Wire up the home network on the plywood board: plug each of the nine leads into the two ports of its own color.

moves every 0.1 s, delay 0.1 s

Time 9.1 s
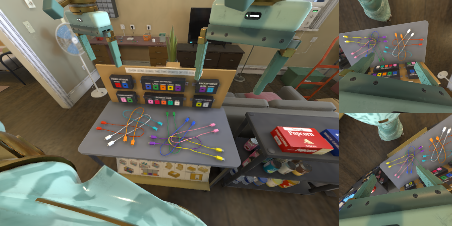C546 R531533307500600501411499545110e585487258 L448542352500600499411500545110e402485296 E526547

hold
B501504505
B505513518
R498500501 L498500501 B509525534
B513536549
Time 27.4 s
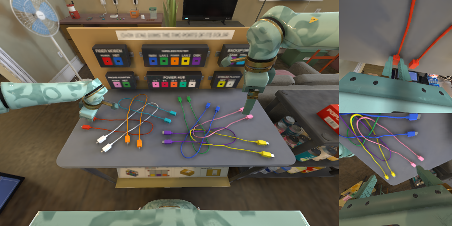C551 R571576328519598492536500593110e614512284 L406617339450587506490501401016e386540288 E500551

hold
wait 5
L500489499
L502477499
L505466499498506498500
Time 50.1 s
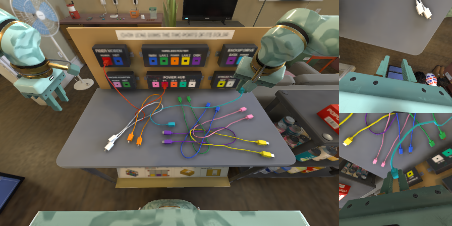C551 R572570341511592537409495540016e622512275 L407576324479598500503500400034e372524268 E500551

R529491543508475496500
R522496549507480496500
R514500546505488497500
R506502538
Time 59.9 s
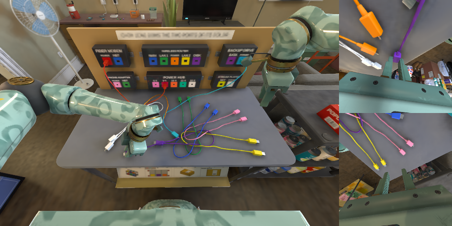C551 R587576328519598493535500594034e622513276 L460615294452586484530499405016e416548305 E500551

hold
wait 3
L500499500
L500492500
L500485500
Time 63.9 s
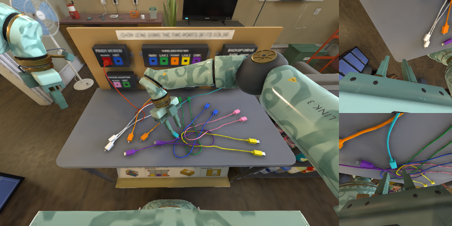C551 R508607317536587466569499573034e551535309 L407575324487598483579500438034e374526272 E500551

R501520496
R501517498500499501500
R500511499
R500505499500500500500
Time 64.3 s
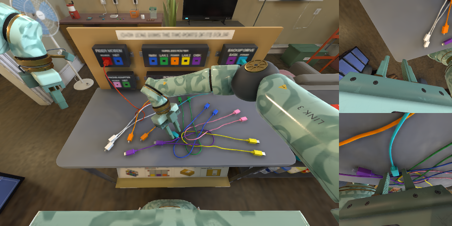C551 R508615316537587467567500574034e551540309 L407575324487598483579500438034e374526272 E500551

R500501500
hold
hold
R500499500500500500466
hold
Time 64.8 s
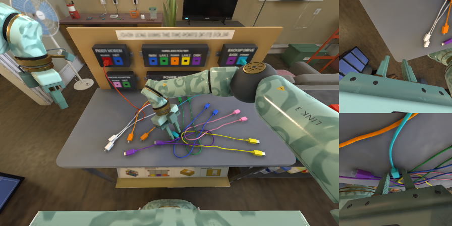C551 R508616316537587467567500574033e550541309 L407575324487598483579500438034e374526272 E500551

hold
hold
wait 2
R501488501
R502477503500498501500
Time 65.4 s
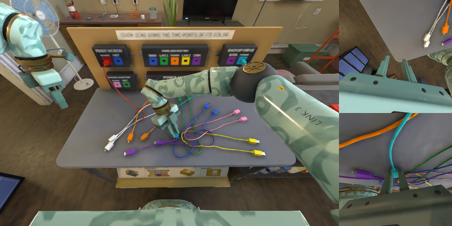C551 R508616316537587467567500574016e550541309 L407575324487598483579500438034e374526272 E500551

R503470509500491505500
R505468515500483509500
R506472517501475511500
R506479518501469512500
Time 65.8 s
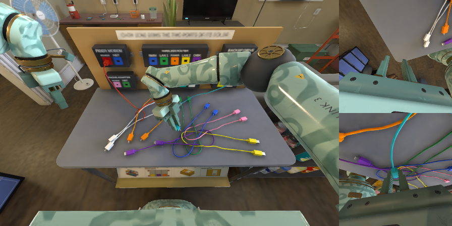C551 R510603321534590474552505585016e556529309 L407575324487598483579500438034e374526272 E500551

R506483520502466512500e520484499
R506486521503467511500
R506487522503466509500
R507489523504465507500
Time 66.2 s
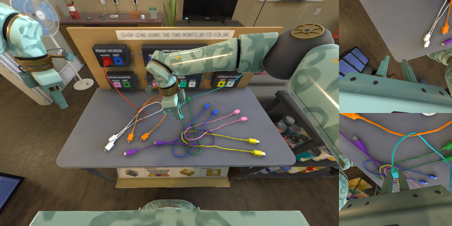C551 R512596328528596491510507599016e562524309 L407575324487598483579500438034e374526272 E500551

R507491523505466506500
R506493524505466504500
R506495525506465502500
R507496525508465501500
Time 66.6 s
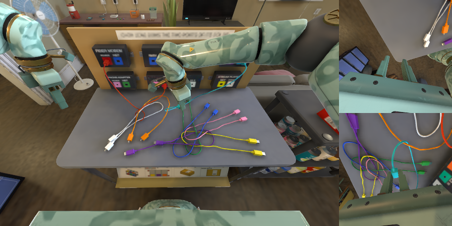C551 R515592339519598510458499591016e569519307 L407575324487598483579500438034e374526272 E500551

R506497525509465499500
R506499525509466497500
R506501526509466495500
R505503526510466494500
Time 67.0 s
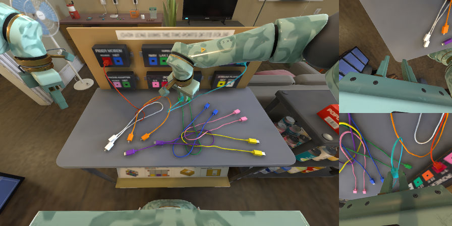C551 R518591350510595530418491557016e575517306 L407575324487598483579500438034e374526272 E500551

R505505527511467492500
R505507528511470492500
R505511531509479494500
R504515530505490497500
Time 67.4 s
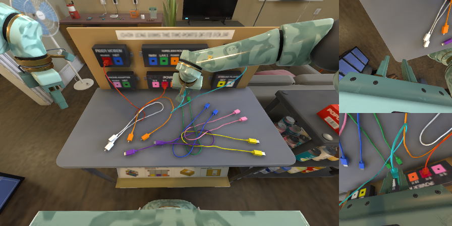C551 R520594364501587549400498506016e579520306 L407575324487598483579500438034e374526272 E500551

R502513523502497499500
R501510515
R500506507
R500503503500500500500
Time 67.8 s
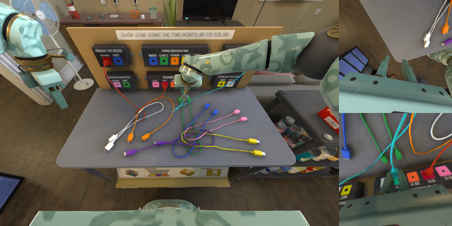C551 R521599372500586551400500500016e577524307 L407575324487598483579500438034e374526272 E500551

hold
hold
hold
hold
hold
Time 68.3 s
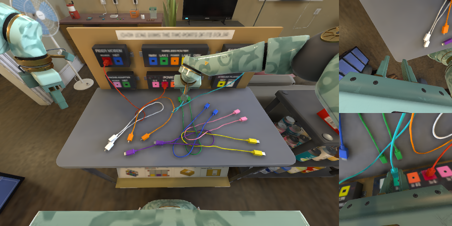C551 R521600374500586551400500500016e577525307 L407575324487598483579500438034e374526272 E500551

R500501507
R499502514
R499501516500499500500
R499500515
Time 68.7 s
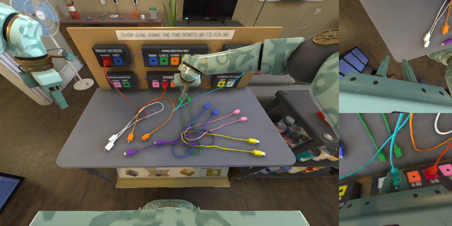C551 R521601377500586551400500500016e575526308 L407575324487598483579500438034e374526272 E500551

R500499515
R500499515
R500499517502500500500
R501500520504500500500
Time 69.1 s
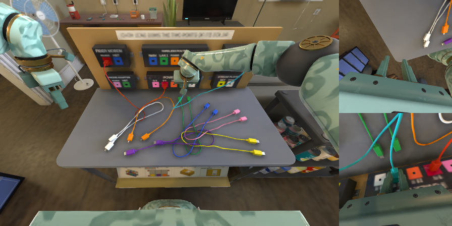C551 R521600384500586550400500500016e571529309 L407575324487598484579500438034e374526273 E500551

R501500516505500500500
R501500513504500500500
hold
hold
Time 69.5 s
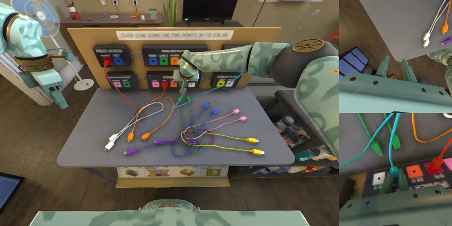C551 R521600386500586551400500500016e569531310 L407575324487598484579501438034e374526273 E500551

R501500505501500500500
R501500499500500500500
R500500498
R500500498500500500500
